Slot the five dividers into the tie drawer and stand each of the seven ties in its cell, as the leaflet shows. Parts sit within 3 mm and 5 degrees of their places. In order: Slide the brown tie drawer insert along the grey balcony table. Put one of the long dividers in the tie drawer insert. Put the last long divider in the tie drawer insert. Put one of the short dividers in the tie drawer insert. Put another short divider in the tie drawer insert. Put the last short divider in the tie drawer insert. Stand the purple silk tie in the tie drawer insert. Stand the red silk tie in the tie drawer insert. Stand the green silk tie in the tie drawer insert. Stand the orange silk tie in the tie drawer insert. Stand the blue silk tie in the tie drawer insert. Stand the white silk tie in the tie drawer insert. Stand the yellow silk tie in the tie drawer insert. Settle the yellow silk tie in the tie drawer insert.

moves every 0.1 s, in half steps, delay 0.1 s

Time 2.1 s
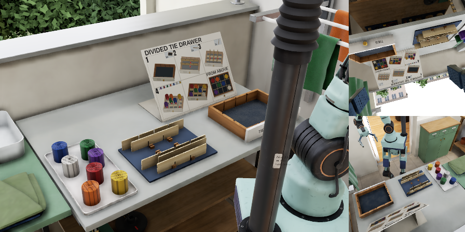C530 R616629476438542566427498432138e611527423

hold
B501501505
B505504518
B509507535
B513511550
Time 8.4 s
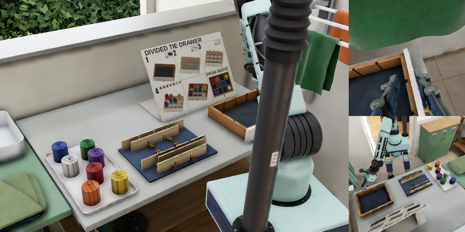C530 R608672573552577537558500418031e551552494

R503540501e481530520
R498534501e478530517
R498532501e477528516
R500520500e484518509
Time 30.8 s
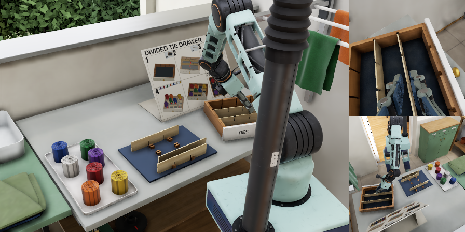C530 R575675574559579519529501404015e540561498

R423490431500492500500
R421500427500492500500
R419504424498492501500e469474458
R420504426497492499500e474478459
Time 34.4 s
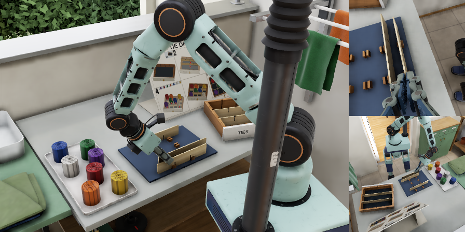C530 R498684500548580535558500419002e506553456

hold
R500482500
R500450500e530470499
R507428505
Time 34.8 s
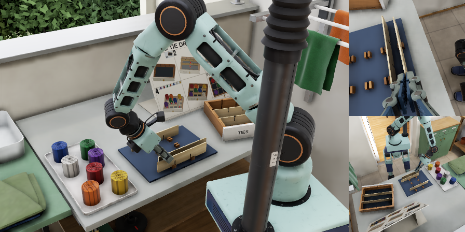C530 R498681500548580535559500419002e507552456

R517424518
R535444537499498498500
R561472562499494498500
R574494577499494498500
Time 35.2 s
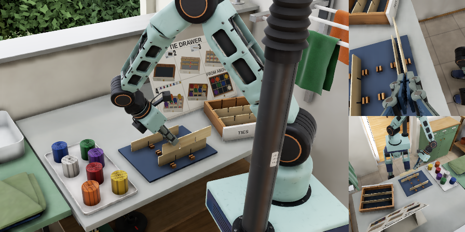C530 R504667506547581535560500420002e517542455

R577500582500494500500
R576500581502492499500
R578498580502492499500
R576498581502492499500
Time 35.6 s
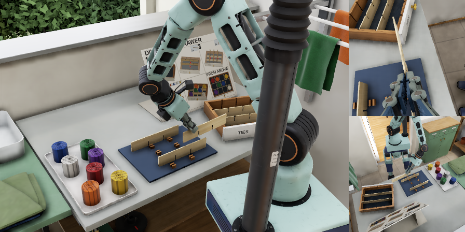C530 R521667523546580537564499423002e524540460

R576500581500492500500
R578500580500492500500
R578498580503492501500
R579498581502492499500e531506538
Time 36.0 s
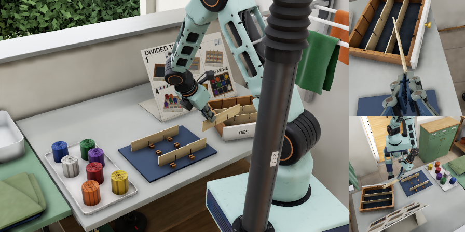C530 R537667541544581540568499427002e530540467

R576500581502494499500
R577500582502494499500
R576498581500492500500
R575498579501492502500
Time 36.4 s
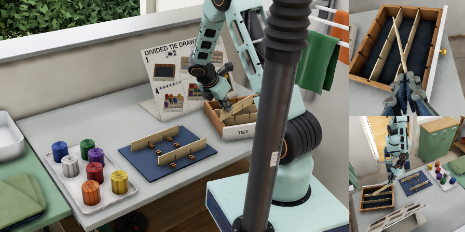C530 R554667559542580542572499430002e537542476

R578500580503492501500
R578498571502490499500
R574498552502484499500
R563498533503476501500
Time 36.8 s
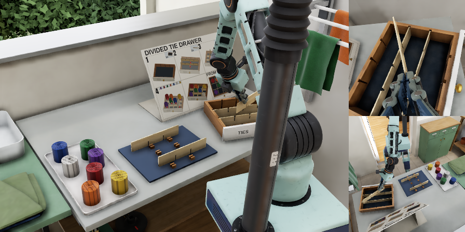C530 R571667575539580545576499435002e545545485

R544498516501468502500
R530498508500464500500
R528500500499464498500
R526502497500462500500
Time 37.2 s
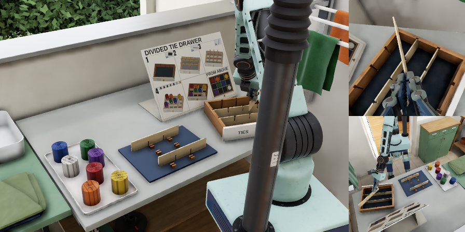C530 R580667578526580553590500456002e550544485

R526498497500462500500e433530508
R527494498502462499500
R533498493502464499500
R534500492502462499500
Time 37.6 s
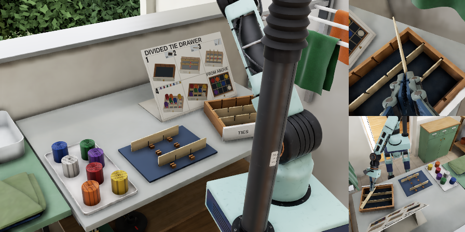C530 R587667577510580559598500483002e540548487

R532500491500462500500
R533502490499462498500
R532504491500462500500
R526510492498466501500
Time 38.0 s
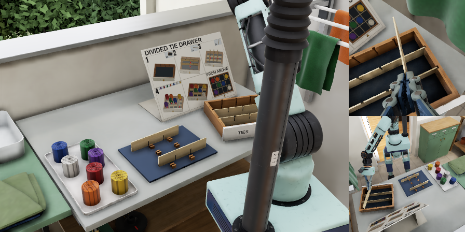C530 R594667575493580560599500512002e548550492

R521522493498476501500
R514524496500486500500
R506514499
R502504499500498500500
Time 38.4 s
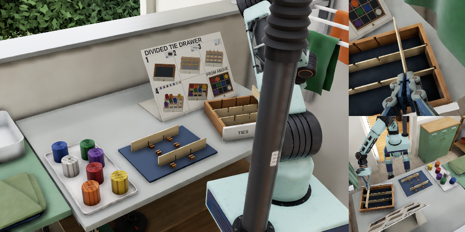C530 R598671574483580558596500528002e556554498

hold
hold
R496504500
R493510500e490508503
R493514500
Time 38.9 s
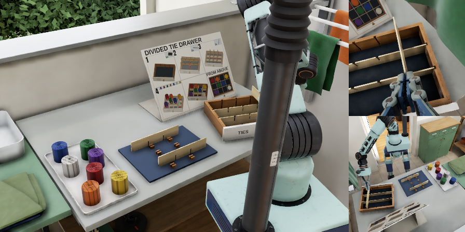C530 R597671574483580557596501528002e557555498

R497516499
R500522500
R500528500
R500536500
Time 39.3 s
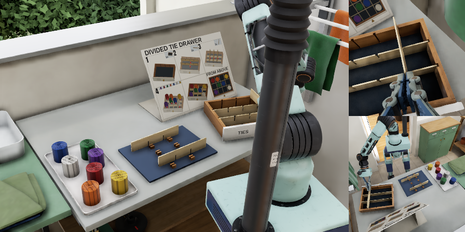C530 R596675574483580557596501528002e556557500

R500540500
R500536500
R500526500
R500514500
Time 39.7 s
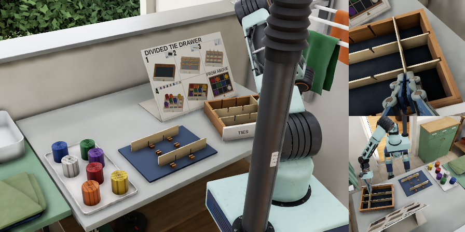C530 R596683574483580558596501528002e557562504

R500506500
hold
hold
R500506500500500500510
hold
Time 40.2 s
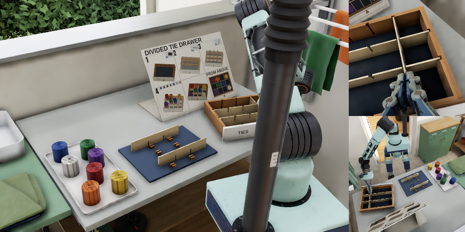C530 R596684574483580558596501528002e557563504

hold
hold
R500482500
R498454501e491470480
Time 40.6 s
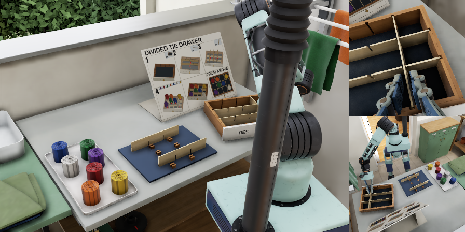C530 R596684574483580558596501528016e557564505

R483440498500506500500e476456466
R457448497500514500500e457452453
R432470498500524500500
R415488496500532500500
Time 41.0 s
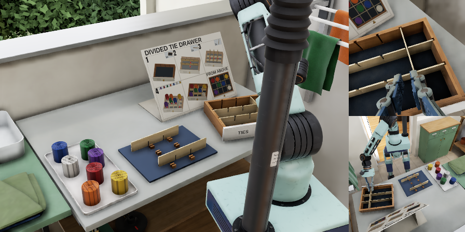C530 R590674574487580559598500521016e552555498

R404500493500536500500
R403502491500536500500e417488448
R403502489500536500500e417494448
R407502482500536500500e425498446
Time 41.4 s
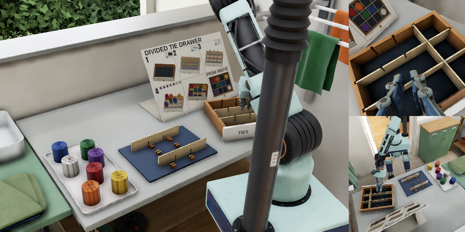C530 R570673572503580560600500494016e536550486

R409502474500536500500e429502444
R411502466500536500500
R413502458500534500500
R418504446500530500500
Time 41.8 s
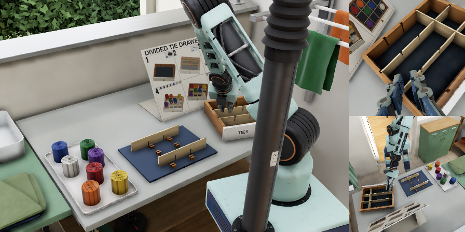C530 R551674565519580556595500467016e520550474

R418504434501530502500
R425502425500528500500
R432502422500528500500
R434504418500528500500e472502440
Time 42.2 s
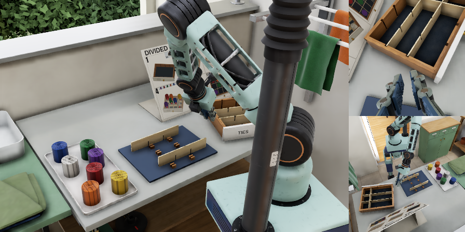C530 R534674550531580551585500447016e508552459

R434504418500528500500e481502446
R434502418498528501500e482504448
R436502417498526501500e482508453
R437504419498526501500e483508459
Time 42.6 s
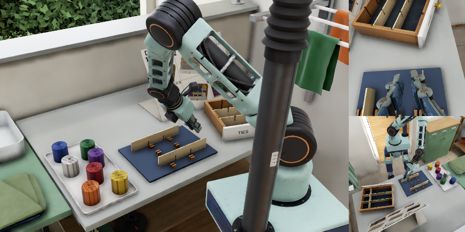C530 R520674532541580543572500431016e503553446

R442504427500524500500e484512468
R453502442499520498500e487510477
R472502463497514499500e493508488
R487502485498506501500e498502497
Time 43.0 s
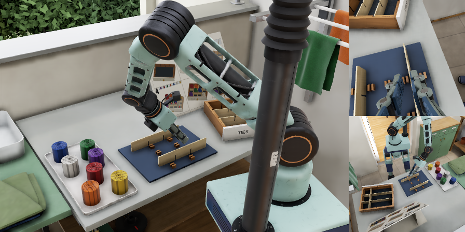C530 R509675517548580536560500420016e499555438

hold
R501500502
hold
hold
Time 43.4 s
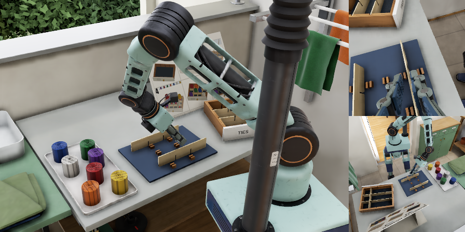C530 R508675516549580535558500419016e499555437

R511518507
R521538513
R518546511
R506542503
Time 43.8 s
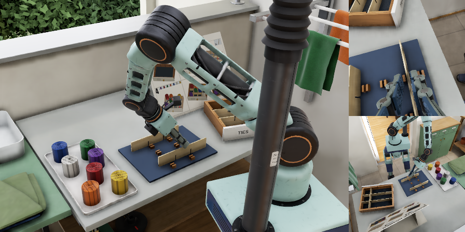C530 R511680518549580535558500419016e497557439

R500526500
hold
hold
hold
R500500500500500500484
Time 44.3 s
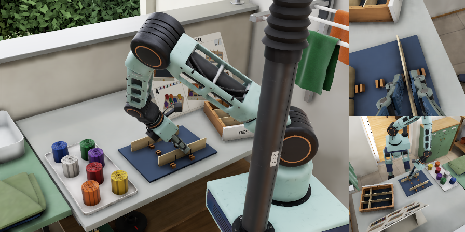C530 R511685518549580535558500419016e495561440

hold
hold
hold
hold
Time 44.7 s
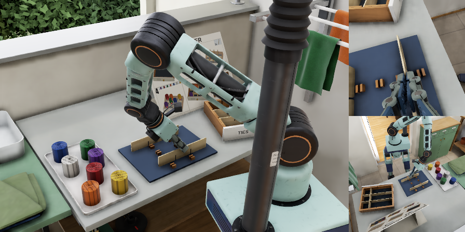C530 R511685518549580535558500419002e495561440

hold
R500482500
R500450500
R505428504
